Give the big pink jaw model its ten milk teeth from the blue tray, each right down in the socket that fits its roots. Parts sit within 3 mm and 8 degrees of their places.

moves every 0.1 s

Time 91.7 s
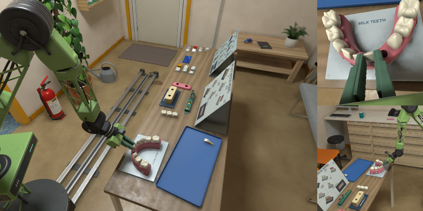C542 R470712400571570493486503401015e402555398

hold
hold
hold
hold
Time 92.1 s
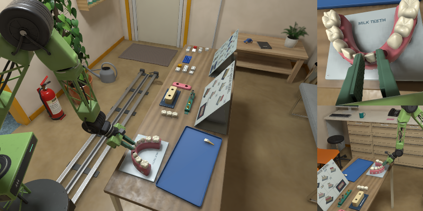C542 R470712400571570493486503401021e402555398

hold
R502488500502501498500
R507478501504504496500
R521476504512515493500
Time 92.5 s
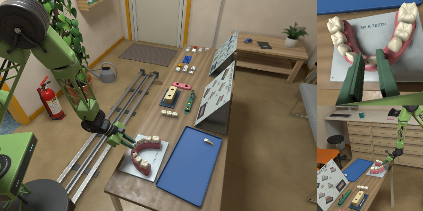C542 R471707400573568493484507402021e399552397

R537484507520526491500
R548491509526533490500
R552494510529536489500
R553499511531537488500
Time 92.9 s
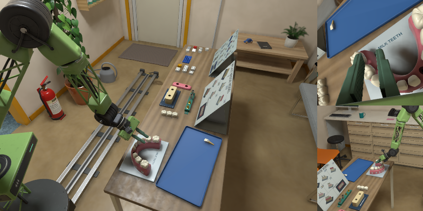C542 R486703403576563484452538421021e402555402

R552500511532537486509
R552502511532537486500
R551504510532536486500
R550505510533535485500
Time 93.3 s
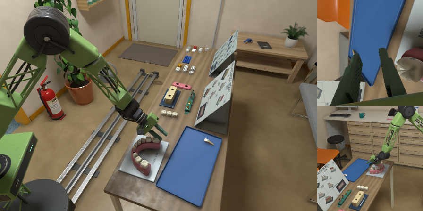C542 R511703409574560470435575489030e411565409

R549506511533535484500
R549508511533535484500
R548509512533534483500
R548510511533533483500
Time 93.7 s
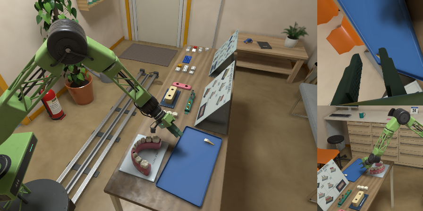C542 R532707414570560461465576555030e421577414

R548510512533533483500
R548512512534533483500
R547515513534533483500
R546517512532532484500
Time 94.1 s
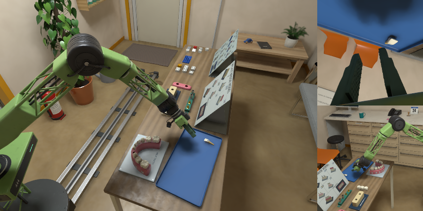C542 R552712419565564459518540590030e432591417

R543518511530529485500
R533520509524523488500
R523520506516516492500
R512514503508508496500
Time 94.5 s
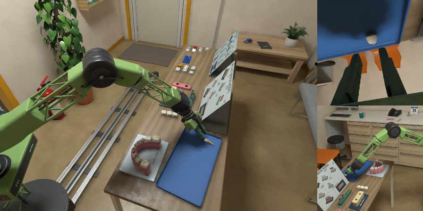C542 R567720423561568460553503585030e441605418

hold
R500499499
hold
hold
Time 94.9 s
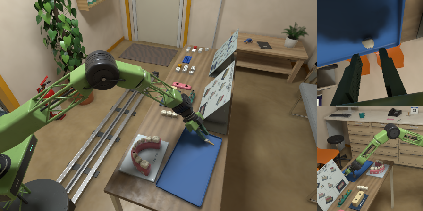C542 R568721423561568460555500584030e442607418

hold
R500505500
R501510500
R503514499500499500500
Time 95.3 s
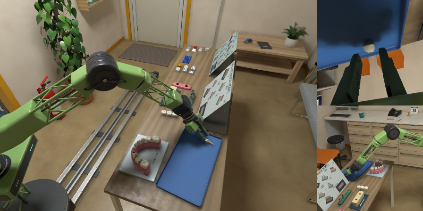C542 R568723423561568460555500584030e443608419

R503514498
R502511499
R501506500
hold
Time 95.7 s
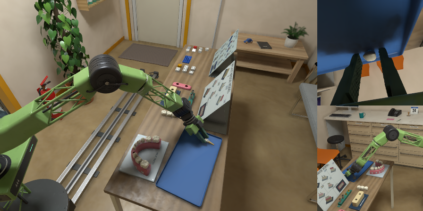C542 R569727423562568461554500584030e445611419

hold
R500500500500500500470
hold
hold
hold
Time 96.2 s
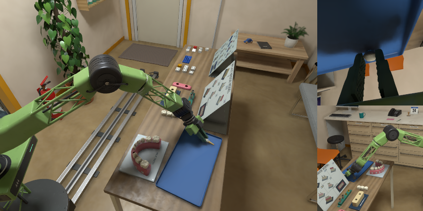C542 R569727423562568461554500584019e445611418

hold
hold
hold
hold
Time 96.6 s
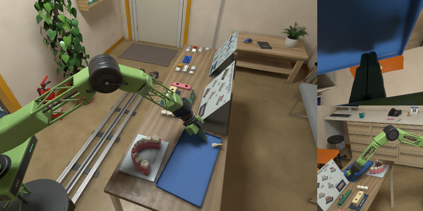C542 R569727423562568461554500584000e445611418

hold
hold
hold
hold
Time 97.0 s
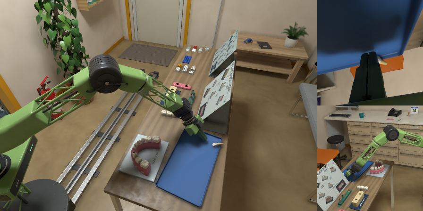C542 R569727423562568461554500584000e445611418

hold
hold
hold
R502498499499498498530
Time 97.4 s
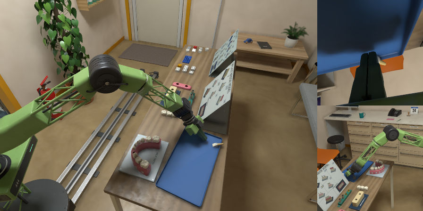C542 R569727423562568461554500584000e445611418

R504496497498495497500
R506494496498492495500
R508492495497490494500
R509491495497488494500
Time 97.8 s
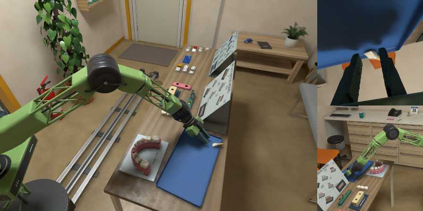C542 R571725421569564464547499589030e444609416

R510491495498487494500
R509491495499486495500
R509492495500486496500
R508493495500486497500
